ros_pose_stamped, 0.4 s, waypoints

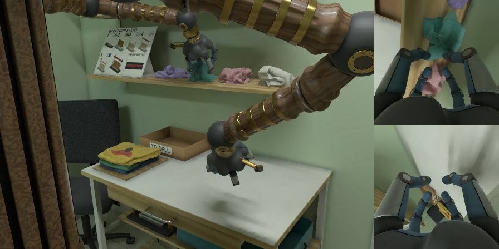R 543 -203 159, 69 31 -65, -59 76 -27, 46, tips 0 -33 179, 33 0 179, 0 33 179, -33 0 179. L 855 110 463, 68 18 -71, 26 84 47, 48, tips 0 34 179, 34 0 179, 0 -33 179, -34 0 179. Base. Camera -357 -725 617, 76 59 -28, 61 -79 -4
right_pose: {position: {x: 0.5433, y: -0.2026, z: 0.1587}, orientation: {x: -0.348, y: 0.840, z: 0.011, w: 0.416}}
right_gripper: {position: 0.0458}
right_thumb: {thumb_x: 0.0000, thumb_y: -0.0327, thumb_z: 0.1787}
right_index: {index_x: 0.0332, index_y: -0.0004, index_z: 0.1791}
right_middle: {middle_x: 0.0001, middle_y: 0.0327, middle_z: 0.1790}
right_ring: {ring_x: -0.0330, ring_y: 0.0000, ring_z: 0.1791}
left_pose: {position: {x: 0.8549, y: 0.1102, z: 0.4633}, orientation: {x: 0.213, y: 0.900, z: 0.180, w: 0.335}}
left_gripper: {position: 0.0477}
left_thumb: {thumb_x: 0.0000, thumb_y: 0.0339, thumb_z: 0.1789}
left_index: {index_x: 0.0338, index_y: -0.0002, index_z: 0.1786}
left_middle: {middle_x: 0.0004, middle_y: -0.0334, middle_z: 0.1792}
left_ring: {ring_x: -0.0339, ring_y: 0.0000, ring_z: 0.1789}
base: {forward: 0.0000, left: 0.0000, turn_left: 0.000}

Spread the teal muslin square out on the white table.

right_pose: {position: {x: 0.5436, y: -0.2026, z: 0.1586}, orientation: {x: -0.348, y: 0.840, z: 0.011, w: 0.416}}
right_gripper: {position: 0.0457}
right_thumb: {thumb_x: 0.0000, thumb_y: -0.0329, thumb_z: 0.1787}
right_index: {index_x: 0.0331, index_y: -0.0005, index_z: 0.1792}
right_middle: {middle_x: 0.0001, middle_y: 0.0323, middle_z: 0.1790}
right_ring: {ring_x: -0.0331, ring_y: 0.0000, ring_z: 0.1790}
left_pose: {position: {x: 0.8987, y: 0.1105, z: 0.4482}, orientation: {x: 0.127, y: 0.924, z: 0.217, w: 0.288}}
left_gripper: {position: 0.0488}
left_thumb: {thumb_x: 0.0000, thumb_y: 0.0332, thumb_z: 0.1788}
left_index: {index_x: 0.0340, index_y: -0.0002, index_z: 0.1786}
left_middle: {middle_x: 0.0004, middle_y: -0.0335, middle_z: 0.1791}
left_ring: {ring_x: -0.0342, ring_y: 0.0000, ring_z: 0.1789}
